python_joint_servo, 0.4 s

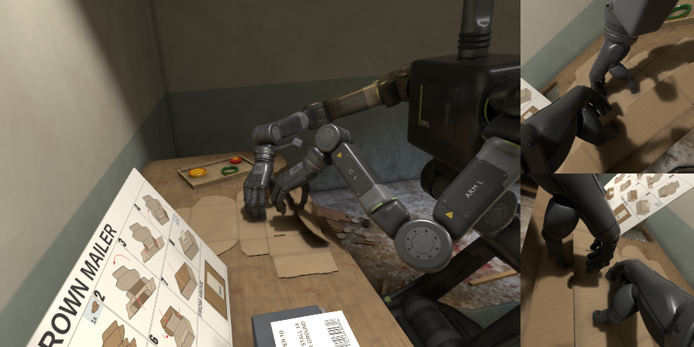R joints 68 35 -72 87 84 -55 -11, 515 -64 818, -12 10 -99, 54 84 2, 72, tips 15 4 124, 21 90 125, 3 91 124, -12 92 122, -27 93 108. L joints 46 12 -52 112 18 -97 53, 454 -17 849, -2 -10 -99, -99 15 0, 34, tips 15 -21 125, 21 -70 125, 4 -70 125, -12 -71 122, -27 -73 109. Torso joints 248. Base. Camera 595 757 1277, -7 -92 -39, -99 10 -6
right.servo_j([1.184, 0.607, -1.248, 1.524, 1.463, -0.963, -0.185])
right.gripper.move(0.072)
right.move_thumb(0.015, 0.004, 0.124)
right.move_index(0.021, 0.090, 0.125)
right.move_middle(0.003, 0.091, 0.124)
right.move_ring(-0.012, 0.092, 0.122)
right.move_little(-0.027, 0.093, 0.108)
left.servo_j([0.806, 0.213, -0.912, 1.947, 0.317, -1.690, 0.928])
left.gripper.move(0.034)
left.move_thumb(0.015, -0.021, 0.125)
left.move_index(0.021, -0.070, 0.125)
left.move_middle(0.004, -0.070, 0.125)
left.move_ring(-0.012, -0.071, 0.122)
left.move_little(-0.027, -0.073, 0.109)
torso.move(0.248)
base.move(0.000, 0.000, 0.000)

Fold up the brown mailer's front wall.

right.servo_j([1.170, 0.595, -1.260, 1.495, 1.466, -0.966, -0.201])
right.gripper.move(0.079)
right.move_thumb(0.014, 0.003, 0.124)
right.move_middle(0.002, 0.104, 0.126)
left.servo_j([0.802, 0.213, -0.912, 1.975, 0.310, -1.711, 0.938])
left.gripper.move(0.022)
left.move_thumb(0.015, -0.034, 0.123)
left.move_little(-0.027, -0.072, 0.109)
torso.move(0.247)
